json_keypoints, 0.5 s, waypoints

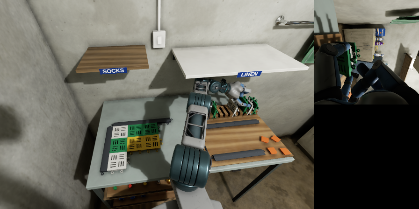R 645 -509 982, -3 -96 -29, -71 -18 68, 35, tips 0 -71 158, -24 0 96, 0 -17 125, -75 0 160. Base. Camera 23 150 1540, 73 -11 -67, -15 -99 0
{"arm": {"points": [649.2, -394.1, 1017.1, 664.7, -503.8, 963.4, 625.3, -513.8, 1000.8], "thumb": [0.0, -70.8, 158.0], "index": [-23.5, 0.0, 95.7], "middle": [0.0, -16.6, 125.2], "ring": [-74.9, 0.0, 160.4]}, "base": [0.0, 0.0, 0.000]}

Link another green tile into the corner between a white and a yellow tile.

{"arm": {"points": [594.2, -381.6, 1033.4, 603.7, -495.6, 991.9, 574.5, -500.9, 1019.9], "thumb": [0.0, -61.5, 158.7], "index": [-23.2, 0.0, 97.9], "middle": [0.0, -19.6, 120.8], "ring": [-60.5, 0.0, 161.9]}, "base": [-0.1, 0.0, 0.000]}
